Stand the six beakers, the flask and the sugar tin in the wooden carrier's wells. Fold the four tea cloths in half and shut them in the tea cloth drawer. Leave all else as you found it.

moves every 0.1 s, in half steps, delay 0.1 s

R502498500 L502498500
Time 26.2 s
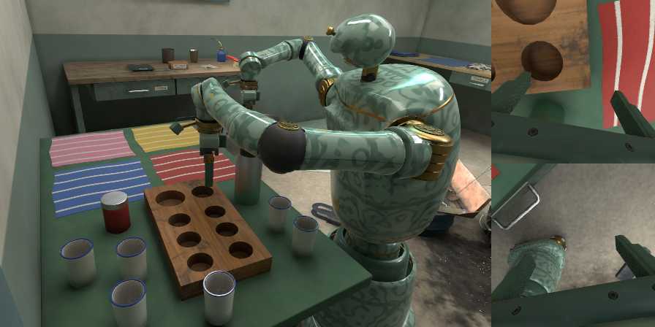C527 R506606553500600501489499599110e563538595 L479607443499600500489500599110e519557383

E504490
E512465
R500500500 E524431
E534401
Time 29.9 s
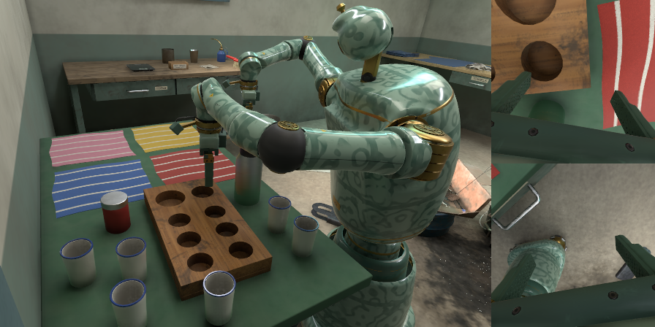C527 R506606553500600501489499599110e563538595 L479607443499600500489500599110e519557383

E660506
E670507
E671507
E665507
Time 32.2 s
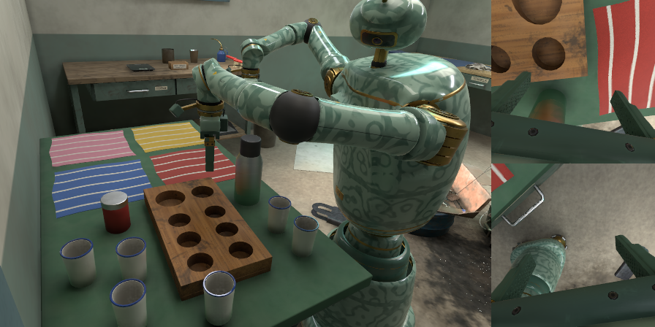C527 R506593553499600501489499599110e565521592 L479594443498600500489500599110e523543385

R500458500e500444490 L500460500e515456511
R500456500e500444490 L500456500e517454510
R502456499500500500500e500444490 L503456501e515456511
R500456500e500448490 L503456501e514458510
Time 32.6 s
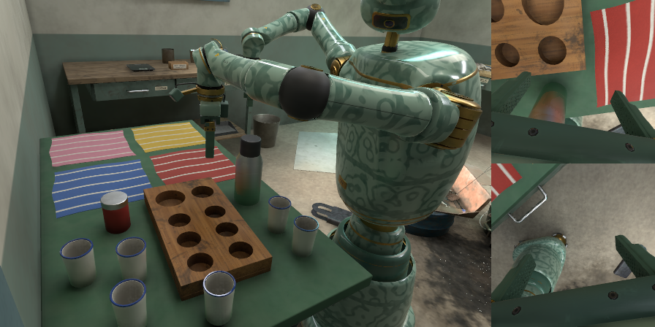C527 R506584553499600501489499599110e565509589 L479585443498600499489501599110e526533388

R500460500e501456494 L500460500e513462508
R503458501e506460498 L499462498e511464509
R506454501499500503500e511462502 L500462500e511464509
R507448500501500504500e517458503 L500460500e512462511
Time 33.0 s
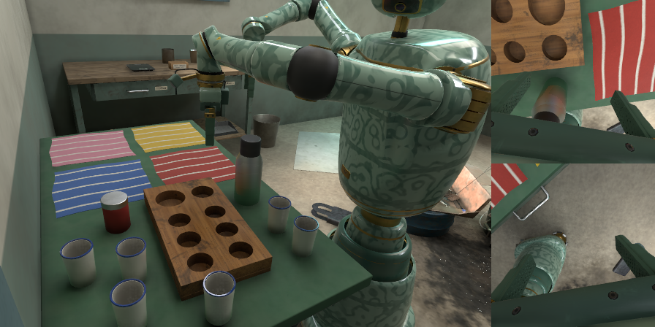C527 R506576553499600501489499599110e566499588 L479577443498600499489501599110e529525391

R509444499499500506500e518456502 L501460502e512462511
R510446500e518456502 L500462500e512464511
R508452502499500503500e516458501 L500466500502500499500e510468510
R506464501499500503500e508462502 L500476500e510476510
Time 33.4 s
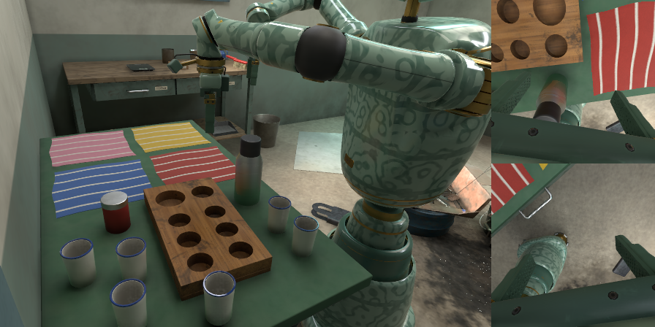C527 R508565553496600500488499599110e569490588 L479569443499600499489501599110e532517393

R503480501
hold
hold
hold
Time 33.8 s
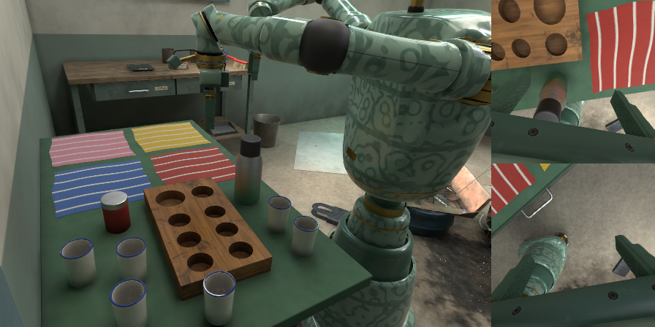C527 R509561553495600500489499599110e570485588 L479567443499600500489500599110e533514395

hold
hold
E488508
E462525
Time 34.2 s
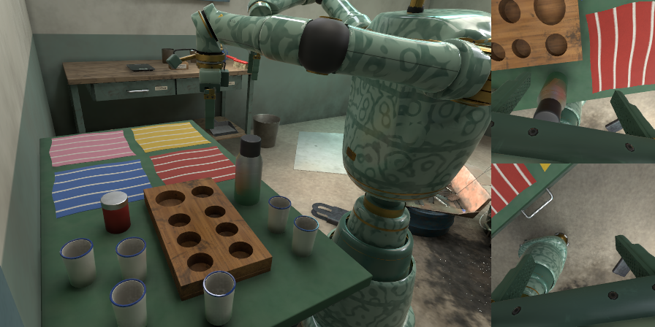C527 R508561553495600500488499599110e571485588 L479567443499600500489500599110e533514394

E429547
R502498499 E405564
E399568
E416556
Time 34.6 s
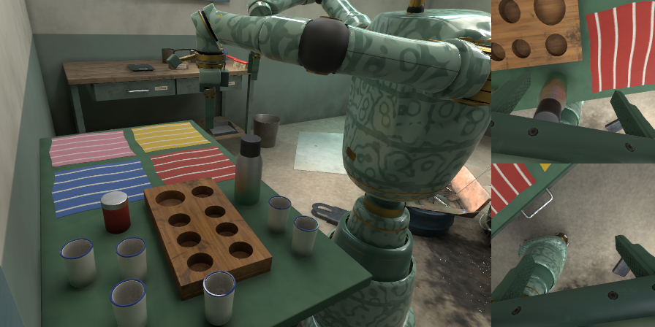C527 R508561553495600500489499599110e571485588 L479567443499600500489500599110e533514394

E447535
hold
hold
hold
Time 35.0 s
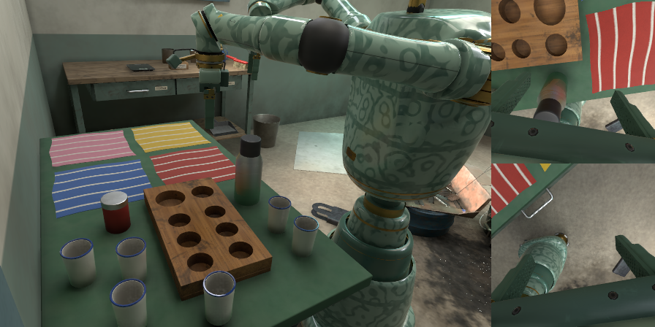C527 R508561553495600500488499599110e571485588 L479567443499600500489500599110e533514394

hold
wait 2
L508500493500502500494
L519500483500506500489
L541500466500512500500
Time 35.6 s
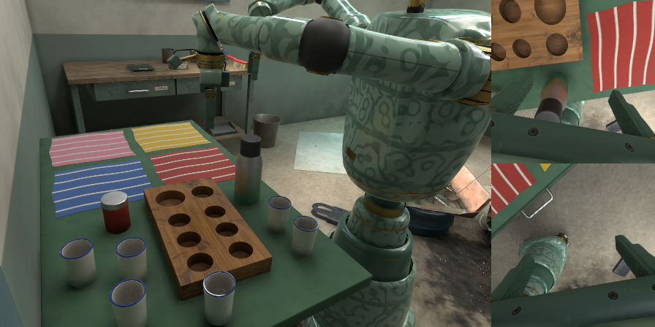C527 R508561553495600500488499599110e571485588 L480567442499600500490500600099e533514394

L558500453500518500494
L571500441501522498500
L578500435499524497495
L581502433499526497500
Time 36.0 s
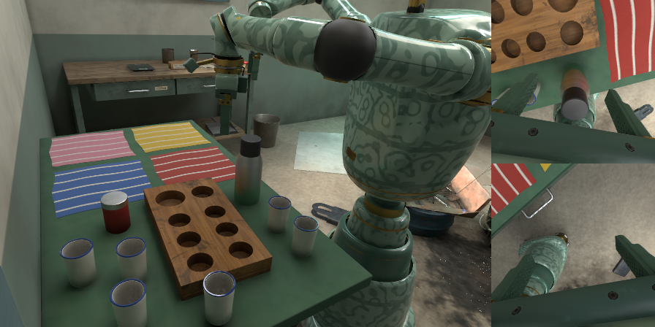C527 R508561553495600500488500599110e571485588 L492567432499600500503500600088e537514378

L582502431499526497494
L582504431499526497500
L580510434499524497500
L572526443499520497500
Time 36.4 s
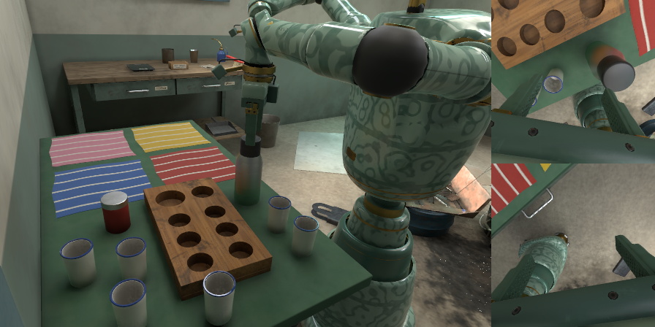C527 R508561553495600500488500599110e571485588 L509568419499600500522500598082e546514360

L560544453499516497500
L546566464499510497500
L535582473501504498497e527558471
L527584480500502500497e524560478
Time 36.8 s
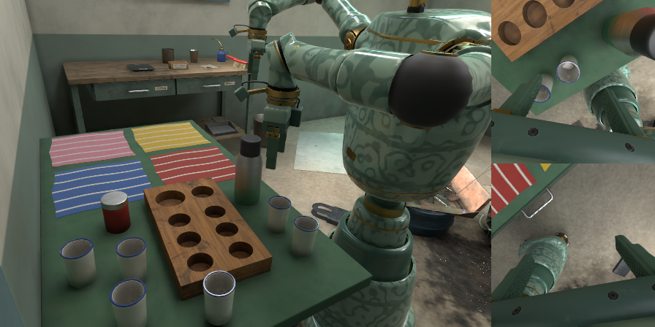C527 R508561553495600500488500599110e571485588 L519577411500600500531500595082e556520349

L522578486
L517556493
L512534494
L506514496
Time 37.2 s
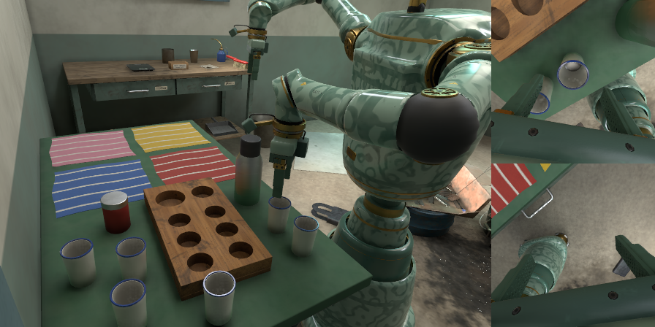C527 R508561553495600500488499599110e571485588 L524593407500600500532500595079e560531345

L503506499
L500500500
hold
hold
hold
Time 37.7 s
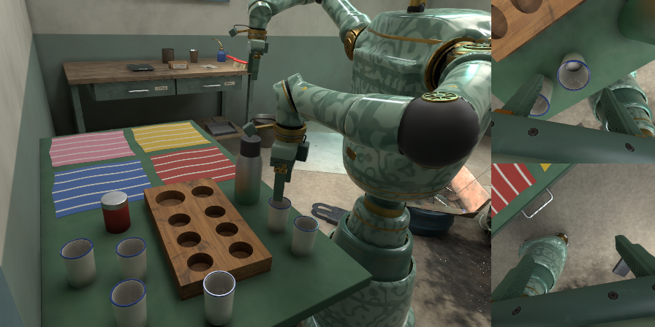C527 R508561553495600500488499599110e571485588 L525595407500600500532500595079e560532345

L500506500
L499514502
L499528502
L499540502
L499548502
